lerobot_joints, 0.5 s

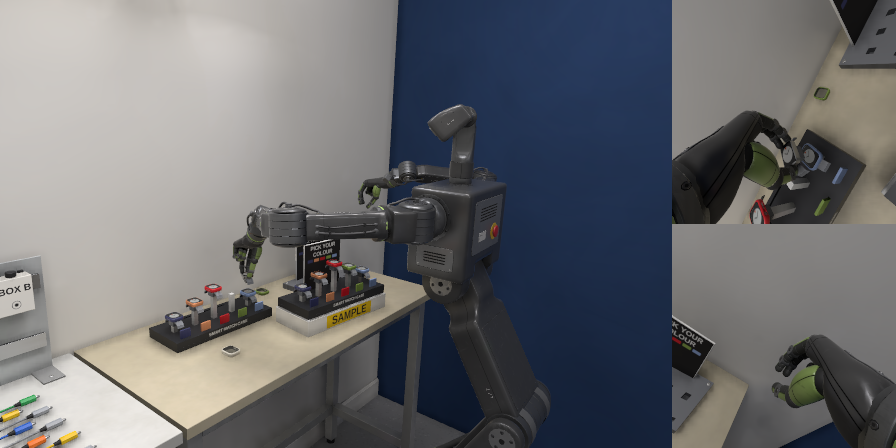R joints 96 74 -87 119 -131 57 -123, 538 -311 286, 38 0 -93, 93 0 38, 16, tips 15 31 125, 24 62 125, 6 62 125, -10 40 66, -22 39 59. L joints 91 57 -100 95 69 -47 16, 578 283 142, 10 18 -98, -88 47 0, 34, tips 15 -22 124, 24 -72 126, 6 -70 125, -10 -43 56, -22 -42 51. Torso joints 472. Base. Camera -523 1310 657, 58 -78 -23, -80 -60 3
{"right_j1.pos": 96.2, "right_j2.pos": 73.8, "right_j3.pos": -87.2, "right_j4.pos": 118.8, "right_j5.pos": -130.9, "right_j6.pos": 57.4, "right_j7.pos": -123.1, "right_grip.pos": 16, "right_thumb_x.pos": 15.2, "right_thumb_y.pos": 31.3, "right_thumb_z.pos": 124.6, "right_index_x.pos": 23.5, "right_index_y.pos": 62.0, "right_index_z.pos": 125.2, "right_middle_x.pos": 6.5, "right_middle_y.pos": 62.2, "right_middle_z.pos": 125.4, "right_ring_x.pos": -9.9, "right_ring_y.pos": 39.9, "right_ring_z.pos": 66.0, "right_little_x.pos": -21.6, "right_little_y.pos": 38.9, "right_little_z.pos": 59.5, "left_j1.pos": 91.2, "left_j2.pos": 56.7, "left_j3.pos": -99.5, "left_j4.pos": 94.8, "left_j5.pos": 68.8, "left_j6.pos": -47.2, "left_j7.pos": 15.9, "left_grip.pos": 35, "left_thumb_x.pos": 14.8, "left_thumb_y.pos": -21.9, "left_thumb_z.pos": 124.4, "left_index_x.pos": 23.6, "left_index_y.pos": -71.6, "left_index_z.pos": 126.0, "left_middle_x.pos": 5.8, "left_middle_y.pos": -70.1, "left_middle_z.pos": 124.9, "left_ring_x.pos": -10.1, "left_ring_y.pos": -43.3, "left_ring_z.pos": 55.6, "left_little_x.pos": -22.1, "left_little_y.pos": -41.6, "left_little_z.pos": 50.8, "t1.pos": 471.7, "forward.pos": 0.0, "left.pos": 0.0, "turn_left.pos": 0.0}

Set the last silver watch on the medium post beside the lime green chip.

{"right_j1.pos": 96.2, "right_j2.pos": 73.8, "right_j3.pos": -87.2, "right_j4.pos": 118.8, "right_j5.pos": -130.9, "right_j6.pos": 57.4, "right_j7.pos": -123.1, "right_grip.pos": 17, "right_thumb_x.pos": 15.3, "right_thumb_y.pos": 31.2, "right_thumb_z.pos": 124.6, "right_index_x.pos": 23.5, "right_index_y.pos": 61.5, "right_index_z.pos": 125.1, "right_middle_x.pos": 6.5, "right_middle_y.pos": 62.3, "right_middle_z.pos": 125.5, "right_ring_x.pos": -9.9, "right_ring_y.pos": 39.9, "right_ring_z.pos": 65.9, "right_little_x.pos": -21.4, "right_little_y.pos": 38.8, "right_little_z.pos": 59.5, "left_j1.pos": 90.0, "left_j2.pos": 58.5, "left_j3.pos": -98.6, "left_j4.pos": 93.6, "left_j5.pos": 57.5, "left_j6.pos": -55.9, "left_j7.pos": 38.2, "left_grip.pos": 20, "left_thumb_x.pos": 16.2, "left_thumb_y.pos": -34.0, "left_thumb_z.pos": 121.7, "left_index_x.pos": 22.6, "left_index_y.pos": -63.7, "left_index_z.pos": 124.5, "left_middle_x.pos": 5.8, "left_middle_y.pos": -67.8, "left_middle_z.pos": 124.0, "left_ring_x.pos": -10.2, "left_ring_y.pos": -43.5, "left_ring_z.pos": 55.5, "left_little_x.pos": -21.8, "left_little_y.pos": -41.5, "left_little_z.pos": 50.7, "t1.pos": 471.9, "forward.pos": 0.0, "left.pos": 0.2, "turn_left.pos": 0.0}
